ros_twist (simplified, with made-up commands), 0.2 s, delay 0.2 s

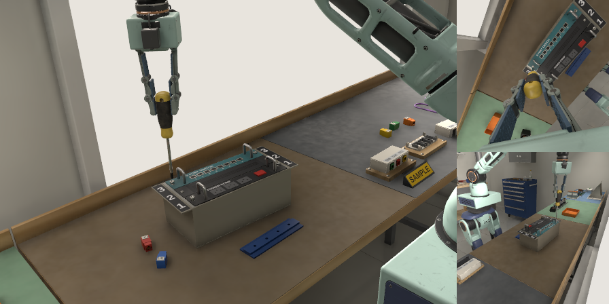R 665 104 299, 0 1 -100, -70 -72 -1, 31. Base. Camera -154 602 639, 70 -57 -44, -65 -76 -6

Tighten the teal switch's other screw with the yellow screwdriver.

twist: {linear: {x: 0.000, y: 0.000, z: -0.019}, angular: {x: 0.00, y: 0.00, z: 0.00}}
gripper: {position: 0.000}
cmd_vel: {linear: {x: 0.000, y: 0.000}, angular: {z: 0.00}}
